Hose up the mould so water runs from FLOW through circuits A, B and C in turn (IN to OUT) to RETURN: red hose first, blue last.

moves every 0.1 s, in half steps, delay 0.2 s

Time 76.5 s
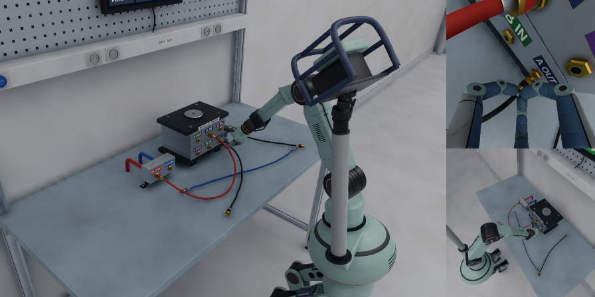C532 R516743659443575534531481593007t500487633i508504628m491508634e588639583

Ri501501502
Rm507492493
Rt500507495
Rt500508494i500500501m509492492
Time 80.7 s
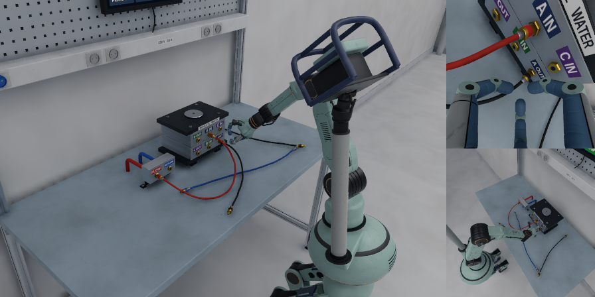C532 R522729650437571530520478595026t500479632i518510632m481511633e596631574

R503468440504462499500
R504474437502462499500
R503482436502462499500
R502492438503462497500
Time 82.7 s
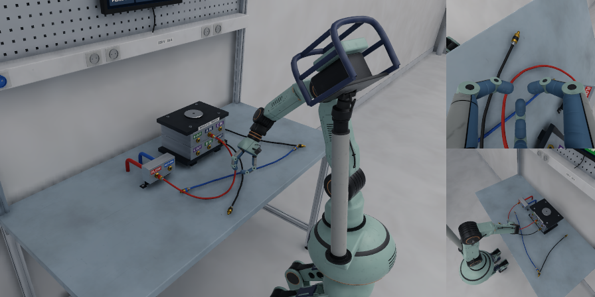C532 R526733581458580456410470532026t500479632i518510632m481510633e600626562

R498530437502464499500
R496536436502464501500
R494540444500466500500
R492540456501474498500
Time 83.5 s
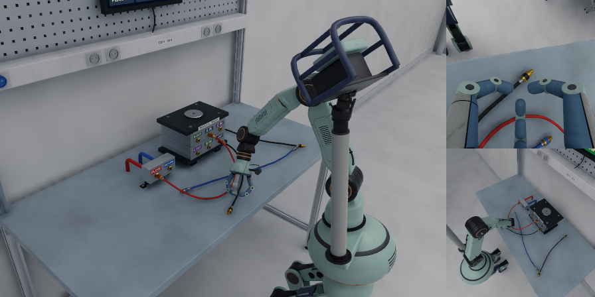C532 R525747558483582445405471487026t500479632i518510632m481510633e588631564

hold
hold
R490518491500502500500
R481536480499504502500
R478540477499504502500
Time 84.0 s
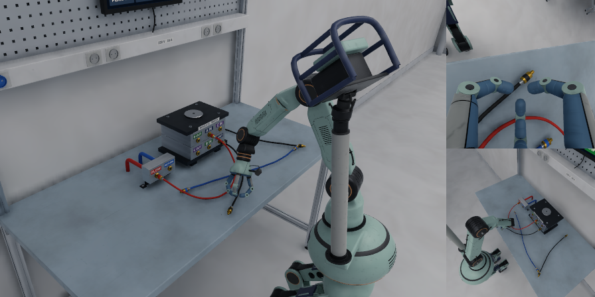C532 R525747558483582445405471487026t500479632i518510632m481510633e587631564

R484536478500502500500
R489530482
R494522486t500505500i496498500m504498500
R496514493502500501500
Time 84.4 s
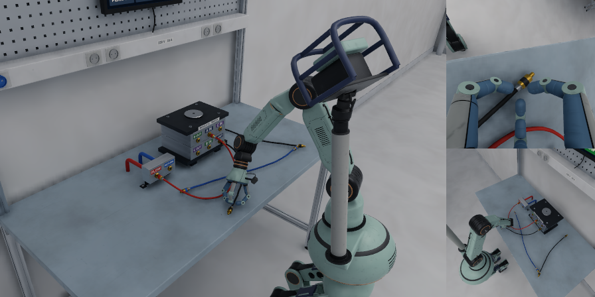C532 R521755553481582445405471489026t500479632i518510632m481510633e581635565

R499506498m504498500
R500506500t500504500i500500501m504498500
R500508500m504498500
Rt500504500i500500501m504498500
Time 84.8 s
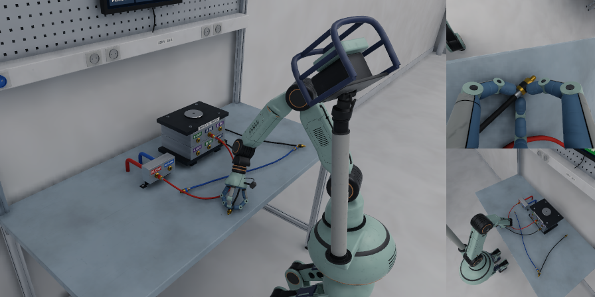C532 R520758551481582446405471489019t500483632i516509632m485509633e579636565

Rt500498500i500500501m504497500
Rt500500499i499500500m501499499
Rt500502498i496498499m504498497
R501502498t500504498i495497498m504497496
R500496500
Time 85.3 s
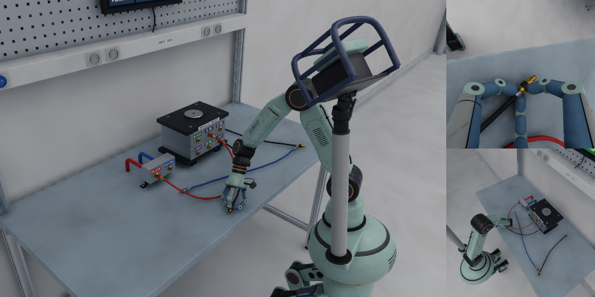C532 R520758552481582446405471489016t500485632i518510631m489507633e579637566

R500482500t500503499
R500468500
R500452500m504497497
R500446500t500504499i498499500m505496497
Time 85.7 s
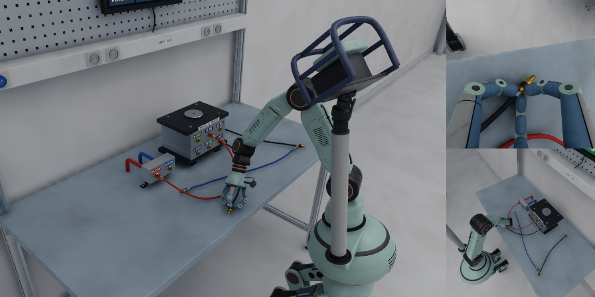C532 R520756551481582446405471489012t500486632i514508630m489507632e580636565

R500462500t500504498i497499499m506496496
R500486500t500505497i496498498m507495495
Rt500505497
R500500500
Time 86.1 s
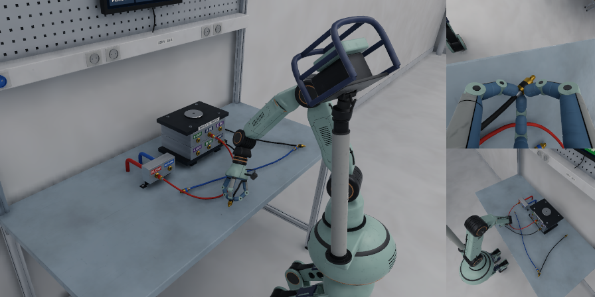C532 R520747551481582446405471489011t500487632i513507630m490507633e586632562

R499500504
R493496531t500506497i498499500
R487494559500504500500
R488494569501516502500
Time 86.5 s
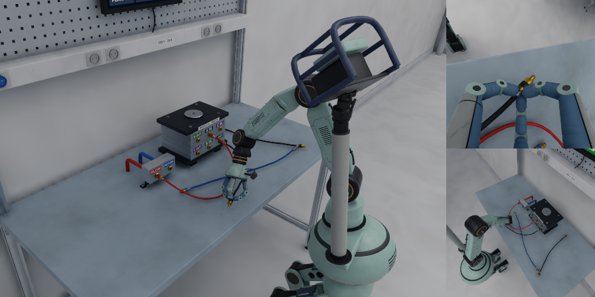C532 R520747552481582446405471488009t500487632i511506628m490507633e586632562

R491496564502528507500i498499500m508494494
R497496553502534509500
R498494549503536509500
R495494551504536507500
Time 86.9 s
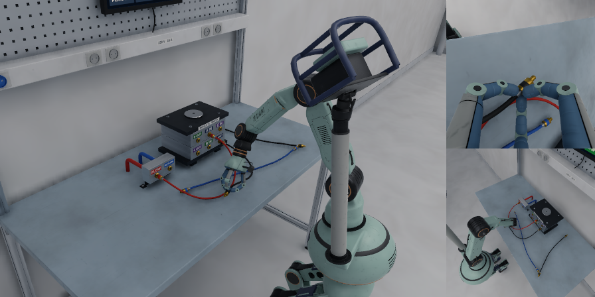C532 R517745566471581449405468502009t500488633i511506629m490508633e586632566

R493494550506536508500
R494496546506534508500
R494496546506534508500
R494496546506536508500
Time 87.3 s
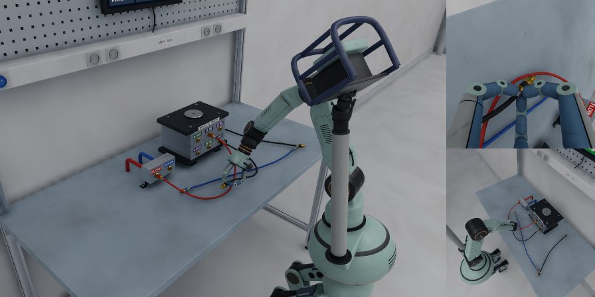C532 R515744577454580462411462526009t500488633i511506629m490508633e591630566

R493496546507536506500
R493496544507534506500
R493494546509536505500
R490492547510536501500
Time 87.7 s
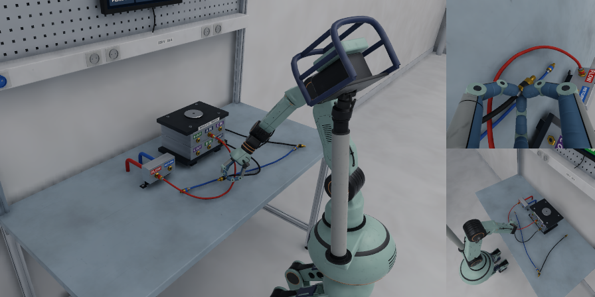C532 R514743588442579479423456546009t500488633i511506629m490508633e594629565

R487490550511534497500
R484492552512534495500
R484492552511534497500
R485492550511534497500
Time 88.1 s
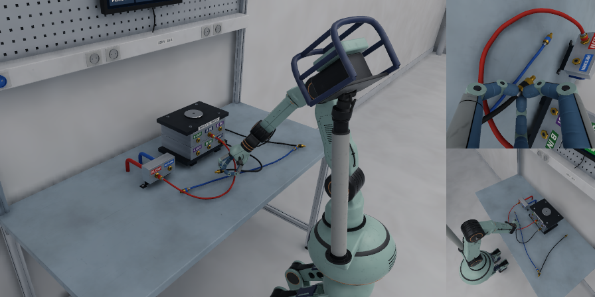C532 R511742599439579500437452561009t500488633i511506629m490508633e595628563

R484492552511534497500
R485494550511534499500
R488498547510532501500
R490498541508528500500
